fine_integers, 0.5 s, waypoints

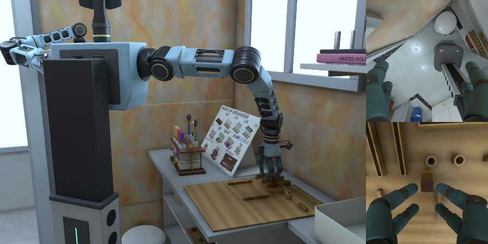R 287 -583 89, 0 0 -100, -82 -57 0, 27, tips 18 -21 131, 19 22 131, -19 21 131, -19 -21 131. L 353 334 451, 0 0 -100, 0 -100 0, 112, tips 19 66 131, 19 -66 131, -19 -66 131, -19 66 131. Base. Camera -952 -696 568, 91 35 -21, 36 -93 -1
28653,-58268,8905,-27798,14620,33,2695,1847,-2124,13118,1857,2190,13070,-1857,2088,13058,-1857,-2117,13053,35299,33441,45098,-31409,7,25,11170,1858,6609,13104,1857,-6612,13102,-1857,-6611,13102,-1857,6611,13102,0,0,0

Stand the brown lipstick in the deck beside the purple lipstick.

28645,-58335,7682,-27801,14636,7,2718,1847,-2119,13121,1857,2182,13076,-1857,2095,13052,-1857,-2101,13035,35306,33428,45097,-31412,6,13,11170,1858,6609,13105,1857,-6612,13102,-1857,-6611,13102,-1857,6611,13102,-1,2,3
